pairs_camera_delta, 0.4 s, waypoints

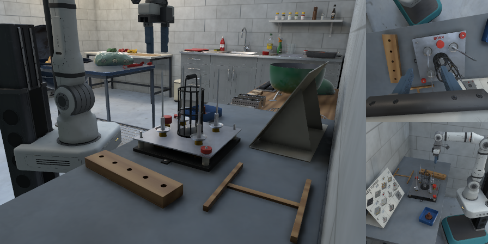R -76 -218 807, -1 95 32, 55 -26 79, 56. Base. Camera 356, 1 -95 -31

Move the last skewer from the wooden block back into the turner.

position x=-17 y=-16 z=+4 rotation rx=+0.1 ry=-0.1 rz=+0.2 grip=+3 | base forward=+0 left=+0 turn_left=+0.0
